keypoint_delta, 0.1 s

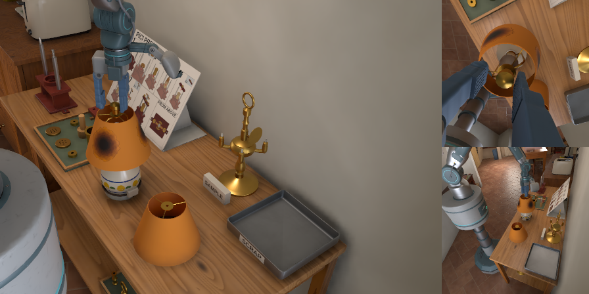R -224 646 1034, 0 100 0, 100 0 -4, 42. Base. Camera 948, 4 59 80, 100 -7 0

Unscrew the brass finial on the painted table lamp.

R497500500502501504501500492 B500500500
